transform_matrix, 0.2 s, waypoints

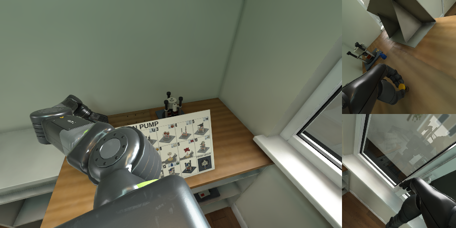R 440 -210 1309, 0 0 -100, 100 0 0, 96, tips 15 -12 123, 21 106 124, 4 106 125, -13 107 122, -28 104 102. L -109 713 889, 0 0 -100, -89 45 0, 11, tips 15 -32 124, 24 -60 125, 6 -57 125, -10 -40 60, -21 -40 55. Base. Head 65 41. Camera 24 80 1484, 32 69 -65, 91 -42 0
right matrix: 0.000 1.000 0.001 0.440 1.000 0.000 -0.002 -0.210 -0.002 0.001 -1.000 1.309; gripper: 0.096; thumb: 0.015 -0.012 0.123; index: 0.021 0.106 0.124; middle: 0.004 0.106 0.125; ring: -0.013 0.107 0.122; little: -0.028 0.104 0.102
left matrix: -0.448 -0.894 -0.003 -0.109 -0.894 0.448 0.000 0.713 0.001 0.003 -1.000 0.889; gripper: 0.011; thumb: 0.015 -0.032 0.124; index: 0.024 -0.060 0.125; middle: 0.006 -0.057 0.125; ring: -0.010 -0.040 0.060; little: -0.021 -0.040 0.055
base: 0.000 0.000 0.000
head: 1.136 0.712

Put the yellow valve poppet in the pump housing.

right matrix: 0.000 1.000 -0.001 0.440 1.000 0.000 0.000 -0.211 0.000 -0.001 -1.000 1.309
left matrix: -0.461 -0.887 -0.002 -0.083 -0.887 0.461 0.000 0.710 0.001 0.002 -1.000 0.927; gripper: 0.000; thumb: 0.016 -0.039 0.122; index: 0.023 -0.056 0.124; middle: 0.006 -0.053 0.124; ring: -0.010 -0.041 0.058; little: -0.021 -0.040 0.053
base: 0.000 0.000 -0.001
